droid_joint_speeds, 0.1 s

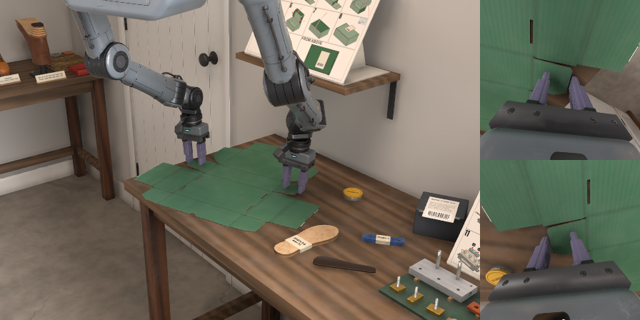R joints 16 9 -23 50 -32 -55 48, 433 -179 23, 0 7 -100, 0 100 7, 40. L joints 9 -4 -2 54 -2 -63 4, 433 178 24, 0 -8 -100, 0 100 -8, 40. Torso joints 726. Base. Camera -1021 -898 850, 77 48 -42, 53 -85 0

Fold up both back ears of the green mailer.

[0.00, 0.00, 0.05, -0.05, -0.04, 0.07, -0.03, 0.57, -0.01, 0.00, 0.06, 0.00, -0.06, 0.01, -0.01, 0.58, 0.000, 0.000, 0.000, 0.00]
